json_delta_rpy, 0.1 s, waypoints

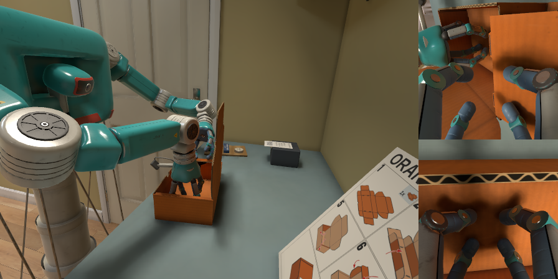R 456 -1 18, 5 11 -99, 68 73 11, 35, tips 0 -25 123, 24 0 123, 0 24 123, -24 0 123. L 458 155 100, 8 -83 -55, -67 36 -65, 46, tips 0 30 124, 30 0 123, 0 -29 123, -32 0 124. Base. Camera 605 -529 373, -16 94 -30, 98 18 2

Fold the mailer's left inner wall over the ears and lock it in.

{"right": {"position": {"x": 4.4, "y": -4.0, "z": -12.4}, "rotation": {"roll": 0.3, "pitch": 0.5, "yaw": 0.2}, "grip": 0.33, "thumb": {"thumb_x": 0.0, "thumb_y": -8.0, "thumb_z": 2.4}, "index": {"index_x": -0.2, "index_y": 0.0, "index_z": 0.4}, "middle": {"middle_x": 0.0, "middle_y": 0.5, "middle_z": -0.8}, "ring": {"ring_x": 0.4, "ring_y": 0.0, "ring_z": -0.1}}, "left": {"position": {"x": -3.2, "y": 0.5, "z": 27.8}, "rotation": {"roll": 5.1, "pitch": 1.4, "yaw": 0.0}, "grip": 0.50, "thumb": {"thumb_x": 0.0, "thumb_y": 17.3, "thumb_z": 1.5}, "index": {"index_x": 0.4, "index_y": 0.0, "index_z": 0.0}, "middle": {"middle_x": 0.0, "middle_y": -0.7, "middle_z": 0.2}, "ring": {"ring_x": 2.0, "ring_y": 0.0, "ring_z": 0.0}}}
